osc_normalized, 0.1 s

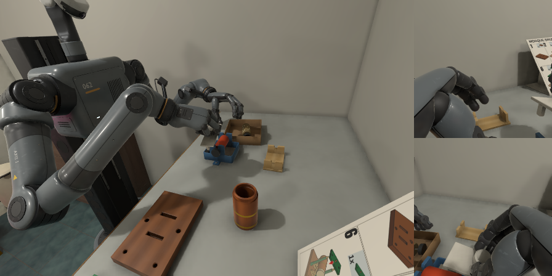R 537 -37 950, 14 58 -80, 99 -11 10, 16, tips 17 30 123, 25 62 124, 6 64 124, -14 43 57. L 561 98 930, 35 -61 -71, -89 2 -46, 50, tips 16 -13 123, 27 -80 125, 6 -80 125, -16 -80 121. Base. Camera 733 -526 1204, -34 81 -48, 94 33 -11

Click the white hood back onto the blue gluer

[0.011, 0.127, -0.016, -0.098, 0.015, -0.018, 0.97, 0.000, 0.000, 0.000, 0.000, 0.000, 0.000, 0.000, 0.000, 0.000, 0.000, 0.000, 0.000, 0.030, 0.110, 0.001, -0.018, -0.007, 0.011, -0.04, 0.000, 0.000, 0.000, 0.000, 0.000, 0.000, 0.000, 0.000, 0.000, 0.000, 0.000, 0.000, 0.000, 0.000, 0.000]
